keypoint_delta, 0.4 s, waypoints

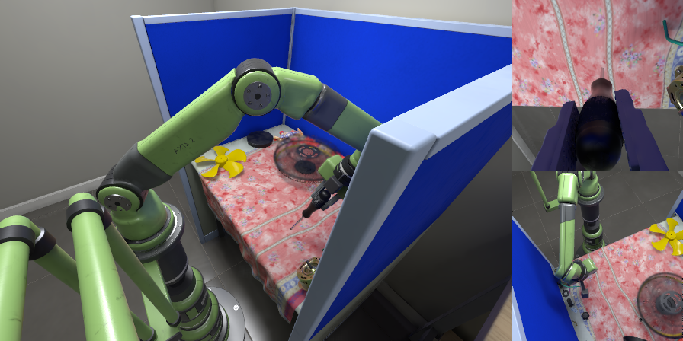R 174 458 400, -29 94 18, 55 32 -77, 31. Camera 645, 0 65 76, 100 0 0

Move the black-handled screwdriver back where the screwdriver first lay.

R438488506527501509504484570
